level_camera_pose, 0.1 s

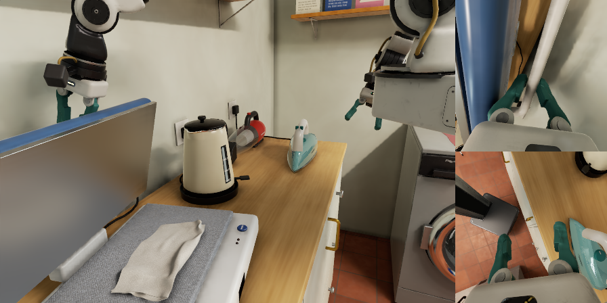R 386 207 838, -46 83 -31, -81 -26 52, 70. L -275 108 496, -38 92 0, -90 -37 23, 13. Camera 409, -1 32 95, 100 5 0
R597552459454583469419474552070 L431527374462592500410463523013

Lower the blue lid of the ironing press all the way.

L431527374462592500410463523010
